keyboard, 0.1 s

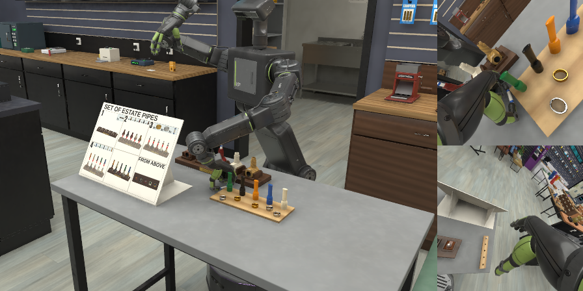R -206 194 1713, 0 100 0, -83 0 -55, 96, tips 15 -12 123, 21 106 124, 4 106 125, -13 107 122, -28 104 102. L 20 646 1332, -1 100 0, -81 -1 -59, 19, tips 17 -23 106, 17 -71 107, 7 -43 70, -10 -40 63, -21 -39 56. Base. Camera 642, 0 34 94, 100 -1 0

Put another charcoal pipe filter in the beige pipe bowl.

L> x15 little 0 0 -1
